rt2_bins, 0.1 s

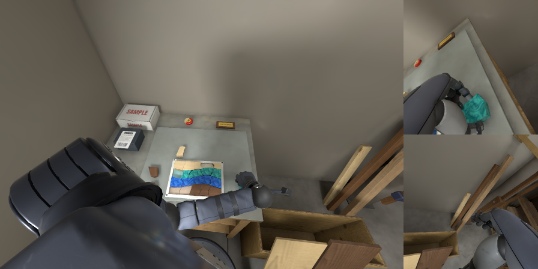R 487 -363 438, 0 0 -100, 100 0 0, 96, tips 15 -12 123, 21 106 124, 4 106 125, -13 107 122, -28 104 102. L 449 71 33, 0 0 -100, -75 -67 0, 25, tips 15 -19 124, 15 -74 126, 6 -43 72, -10 -40 65, -21 -39 58. Head 40 50. Camera 109 49 737, 49 41 -77, 64 -77 0

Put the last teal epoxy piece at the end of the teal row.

0 128 128 128 128 128 128 0 128 128 128 128 128 128 128 128 128 128 128 128 128 128 128 128 128 129 128 128 128 229 128 128 128 128 128 128 127 128 127 128 128 127 128 128 127 128 128
